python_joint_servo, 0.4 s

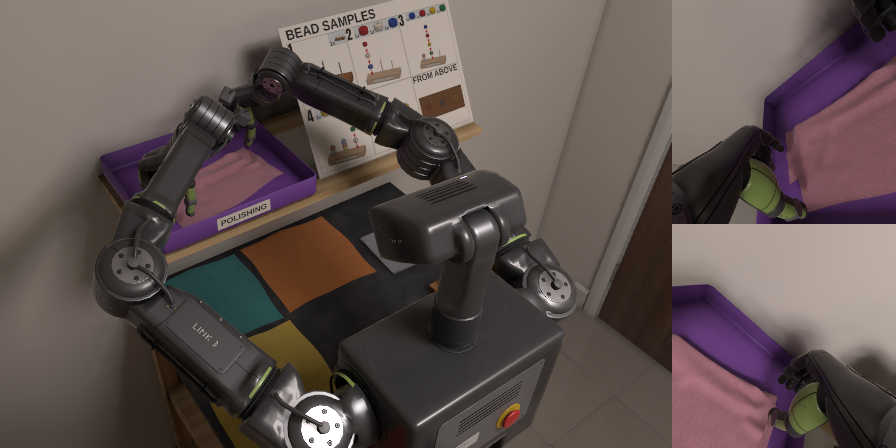R joints 114 2 -89 41 82 -74 34, 670 -10 404, 9 2 -100, 99 13 9, 35, tips 15 22 125, 21 72 126, 4 72 125, -12 72 122, -27 74 109. L joints 121 27 -95 78 -103 98 -118, 572 184 383, -7 16 -98, -94 -34 1, 52, tips 15 0 125, 15 -92 126, 6 -43 74, -10 -40 66, -22 -39 59. Torso joints 397. Base. Camera -353 470 1119, 62 -44 -65, -57 -82 2
right.servo_j([1.997, 0.038, -1.546, 0.716, 1.428, -1.289, 0.588])
right.gripper.move(0.035)
right.move_thumb(0.015, 0.022, 0.125)
right.move_index(0.021, 0.072, 0.126)
right.move_middle(0.004, 0.072, 0.125)
right.move_ring(-0.012, 0.072, 0.122)
right.move_little(-0.027, 0.074, 0.109)
left.servo_j([2.103, 0.467, -1.664, 1.359, -1.803, 1.718, -2.064])
left.gripper.move(0.052)
left.move_thumb(0.015, 0.000, 0.125)
left.move_index(0.015, -0.092, 0.126)
left.move_middle(0.006, -0.043, 0.074)
left.move_ring(-0.010, -0.040, 0.066)
left.move_little(-0.022, -0.039, 0.059)
torso.move(0.397)
base.move(0.000, 0.000, 0.000)

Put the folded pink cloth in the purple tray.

right.gripper.move(0.036)
right.move_thumb(0.015, 0.021, 0.125)
right.move_middle(0.004, 0.073, 0.125)
right.move_little(-0.028, 0.074, 0.109)
left.servo_j([2.100, 0.479, -1.671, 1.389, -1.809, 1.723, -2.035])
left.gripper.move(0.040)
left.move_thumb(0.016, -0.014, 0.125)
left.move_index(0.016, -0.078, 0.126)
left.move_middle(0.006, -0.044, 0.072)
left.move_ring(-0.010, -0.040, 0.064)
left.move_little(-0.021, -0.039, 0.058)
